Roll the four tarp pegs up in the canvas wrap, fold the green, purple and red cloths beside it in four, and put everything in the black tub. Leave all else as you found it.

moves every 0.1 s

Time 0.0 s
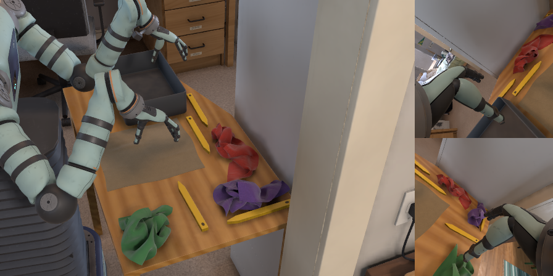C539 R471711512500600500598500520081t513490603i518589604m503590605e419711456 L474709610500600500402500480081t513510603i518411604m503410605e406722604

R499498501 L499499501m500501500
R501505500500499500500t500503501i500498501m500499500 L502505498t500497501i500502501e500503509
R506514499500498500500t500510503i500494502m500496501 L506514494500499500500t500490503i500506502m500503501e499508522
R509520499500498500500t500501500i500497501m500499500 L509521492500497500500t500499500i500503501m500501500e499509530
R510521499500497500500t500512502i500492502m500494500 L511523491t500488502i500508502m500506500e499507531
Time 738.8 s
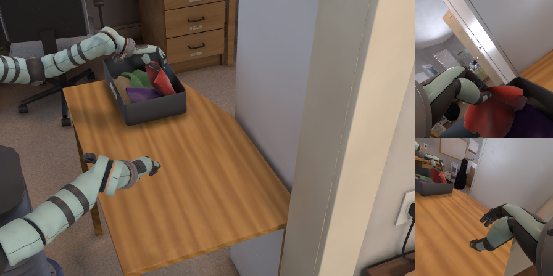C539 R462725491487589544579483559044t512511605i518567605m503568605e400692403 L463735636547588496416544468000t513466603i515453605m504454604e355736633

L488508496
L487508496499500501500
L488508496499500502500
L488509496499500503500
L488509496499500503500
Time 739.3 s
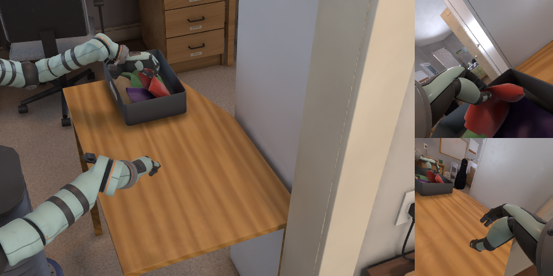C539 R462725491487589544579483559044t512511605i518567605m503568605e400692403 L457740634545589495415541468000t513466603i515453605m504454604e349740634

L487509496499501503500
L488508496499501503500
L492505498499500502500
hold
hold
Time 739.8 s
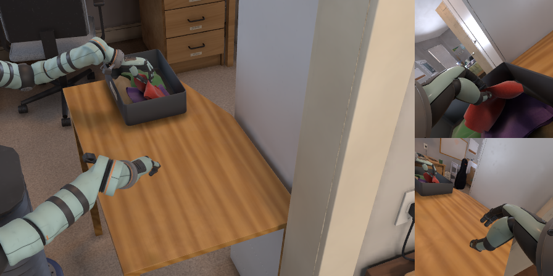C539 R462725491487589544579483559044t512511605i518567605m503568605e400692403 L453744632541591493413537468000t513466603i515453605m504454604e346741634

L499498500
hold
L498499500
L495502498499499501500
L492504497499497503500
L490505496499497504500
L490505496498497504500
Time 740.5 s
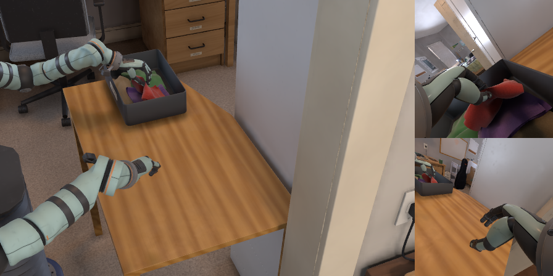C539 R462725491487589544579483559044t512511605i518567605m503568605e400692403 L450746631538592493413533464000t513466603i515453605m504454604e345742634

L491505496498497504500
L492505496498497505500
L493505497498497505500
L493504497498498504500
L493504497498498504500
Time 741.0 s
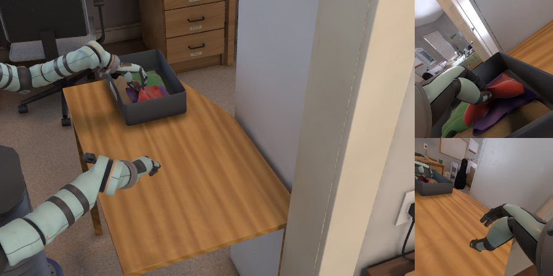C539 R462725491487589544579483559044t512511605i518567605m503568605e400692403 L446750629531595492412525459000t513466603i515454605m504454604e344744633

L493503497498498504500
L494503497498498504500
L495503498498498504500
L495502498498498504500
L496502499498498504500
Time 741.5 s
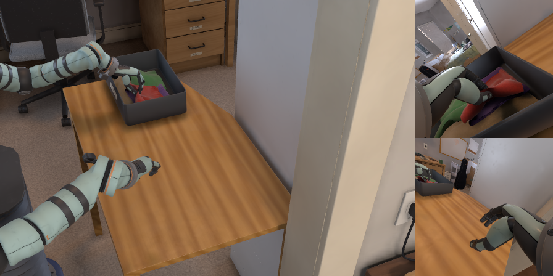C539 R462725491487589544579483559044t512511605i518567605m503568605e400692403 L443752628524596489412517455000t513466603i515454605m504454604e344744633

L497502499498499503500
L497501500499499502500
hold
L498499500500500501500
hold
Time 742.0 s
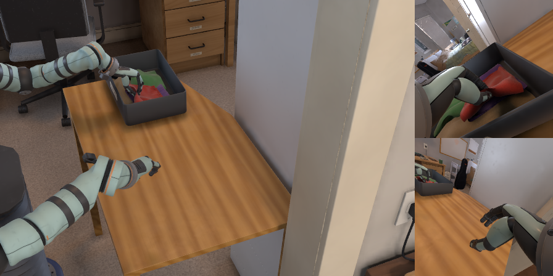C539 R462725491487589544579483559044t512511605i518567605m503568605e400692403 L442754627520597488413512453000t513466603i515454605m504454604e345744632

hold
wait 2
Lt502483493
L499498500499500500500t502488495i502510496m500503498
L499497500499500501500t501498499i502503499m500499500
Lt500505501i502497500m499496501
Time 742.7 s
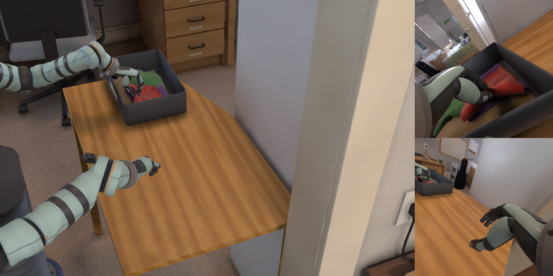C539 R462725491487589544579483559044t512511605i518567605m503568605e400692403 L442753627519597487413511453000t513466603i517454605m504453604e345743633

L499497501499500501500t499508501i501494500m499494501
L499496501m500496500
L499496500500500501500t500506500i501494500m500496500
L499496500500500501500t500503500i500497500m500498500
L499496500499500502500t500503500i500497500m500497500
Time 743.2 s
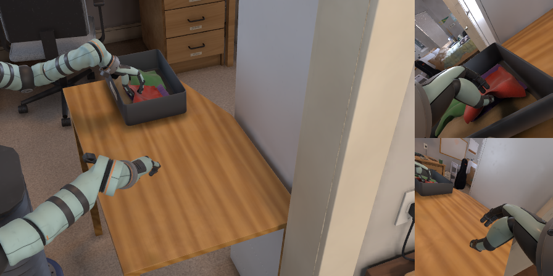C539 R462725491487589544579483559044t512511605i518567605m503568605e400692403 L442752627517597486412509453016t513475604i518446605m503447605e346742633

L498495500t500503500i500497500m500497500
L498494500499500502500t500503500m500497500
L498493500499500502500t500503500i500497500m500497500
L498493500499500502500t500503500m500497500
L498492501499500502500t500503500i500497500m500497500
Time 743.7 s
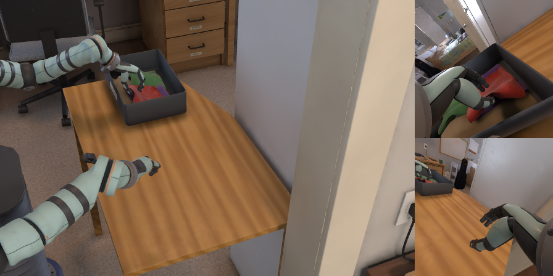C539 R462725491487589544579483559044t512511605i518567605m503568605e400692403 L442750627514598484412505453024t512479604i518443605m503442605e348740634

L499491501
L499489501499501501500t500502500i500498500m500498500
L499487501499502501500
L500486502499502501500t500502500i500498500m500498500
L500485503499501502500
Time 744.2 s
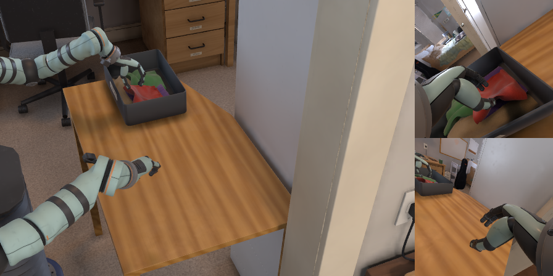C539 R462725491487589544579483559044t512511605i518567605m503568605e400692403 L442744628511598482411502454029t512481604i518440605m503439605e351736635

L499484503499501502500t500503500i500498500m500498500
L498483503500503500500
L497483504500503500500t501503500i500498500m500498500
L496482505500503500500
L495481506500503500500i500498500m500498500e503492502
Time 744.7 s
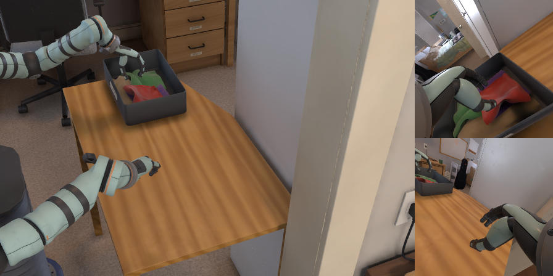C539 R462725491487589544579483559044t512511605i518567605m503568605e400692403 L441736630509598481409500458035t513485604i518437605m503437605e353731638

L493480507500504500500t500501500
L492479507500504500500t500502500i500498500m500498500
L492479508500503500500
L492479508500503500500
L494487505
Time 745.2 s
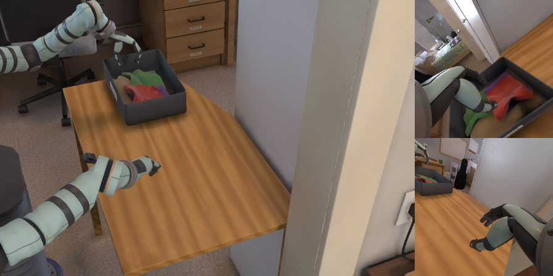C539 R462725491487589544579483559044t512511605i518567605m503568605e400692403 L437725634507598481406500465040t513487604i518435605m503434605e352725641

hold
L499498500
hold
L500500500t500498500i500502500m500503500
L504507497500499500500t500495500i500503500m500502500
L509514494499498501500t500498500i500502500m500502500
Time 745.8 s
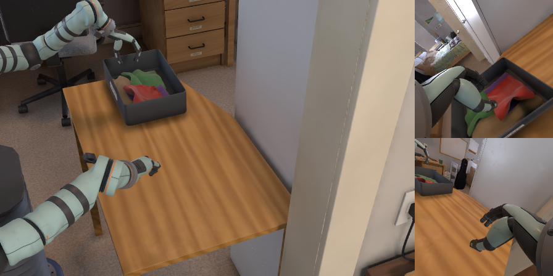C539 R461725491487589544579483559044t512511605i518567605m503568605e400692403 L438726634507598481407500464036t513485604i518436605m503436605e352725641

L511516493499498501500i500500501
L510516493499498501500t500494500i500503500m500503500
L509515494500498501500t500499500i500502500m500502500
L508514495500497501500t500496500i500506500m500505500
L506513495t500497500m500505500
